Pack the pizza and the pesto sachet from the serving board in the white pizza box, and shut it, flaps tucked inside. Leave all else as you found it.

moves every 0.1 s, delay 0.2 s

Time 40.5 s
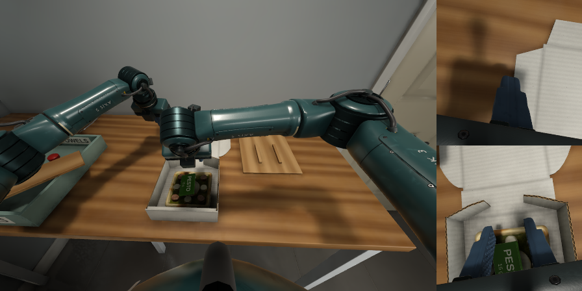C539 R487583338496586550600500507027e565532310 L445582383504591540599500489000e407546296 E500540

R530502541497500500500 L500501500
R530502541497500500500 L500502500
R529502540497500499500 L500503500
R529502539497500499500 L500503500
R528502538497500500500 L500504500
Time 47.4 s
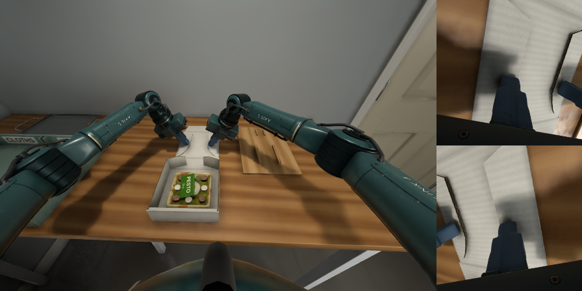C539 R495601374456589515590544498000e566549309 L469599376544589513589455498000e417557299 E500540

Re499487501
Re498486501
hold
hold
hold
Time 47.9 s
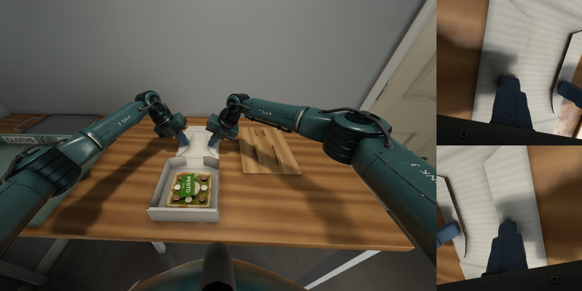C539 R495601374456589515590544498000e566541310 L469600376544589513589455498000e417557299 E500540

hold
Le497495500
Re498499500 L504505500e495489501
Le495487501
Le497487502
Le498490501
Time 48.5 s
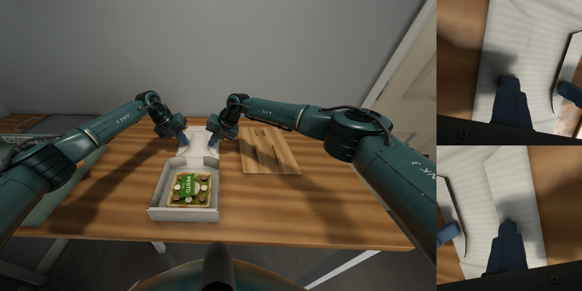C539 R495601374456589515590544498000e566540310 L469599376545589513589455498000e415553300 E500540

hold
hold
R495495499500499501500 L504496499
R496486499 L503486499500499500500
R498475499500499498500 L500476499500499502500
